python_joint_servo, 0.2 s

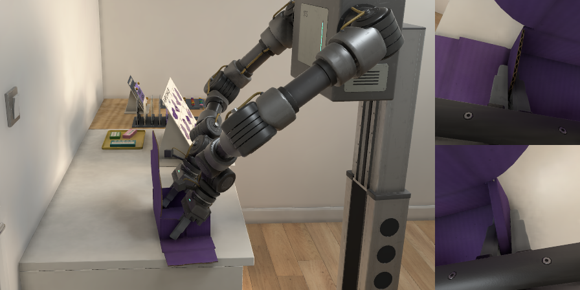R joints 42 24 -90 87 -9 -62 100, 533 -125 25, 61 1 -79, -1 -100 -2, 10. L joints 59 12 -115 82 -31 -58 143, 526 85 18, 59 0 -81, 1 -100 0, 2. Torso joints 904. Base. Camera 680 1499 745, -18 -93 -31, -98 18 1
right.servo_j([0.731, 0.423, -1.576, 1.521, -0.162, -1.080, 1.739])
right.gripper.move(0.010)
left.servo_j([1.025, 0.211, -2.002, 1.431, -0.540, -1.010, 2.489])
left.gripper.move(0.002)
torso.move(0.904)
base.move(0.000, 0.000, 0.000)

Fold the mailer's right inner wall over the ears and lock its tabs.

right.servo_j([0.736, 0.399, -1.626, 1.467, -0.116, -1.061, 1.723])
right.gripper.move(0.009)
left.servo_j([1.013, 0.203, -2.031, 1.402, -0.504, -0.983, 2.475])
left.gripper.move(0.000)
torso.move(0.901)
